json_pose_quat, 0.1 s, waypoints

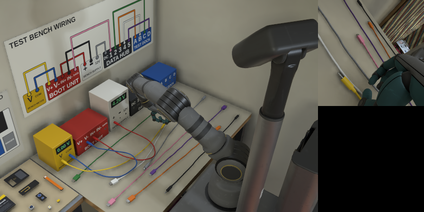R 445 -136 37, 6 -4 -100, -94 -33 -5, 3, tips 15 28 90, 15 51 91, 5 36 62. Base. Camera -225 784 995, 47 -64 -61, -80 -61 2
{"arm": {"position": [0.445, -0.136, 0.037], "rotation": [0.004, -0.814, 0.580, -0.037], "gripper": 0.003, "thumb": [0.015, 0.028, 0.090], "index": [0.015, 0.051, 0.091], "middle": [0.005, 0.036, 0.062]}, "base": [0.000, 0.000, 0.000]}

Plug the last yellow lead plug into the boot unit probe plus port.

{"arm": {"position": [0.449, -0.152, 0.005], "rotation": [0.005, -0.828, 0.560, -0.038], "gripper": 0.004}, "base": [0.001, 0.000, 0.000]}
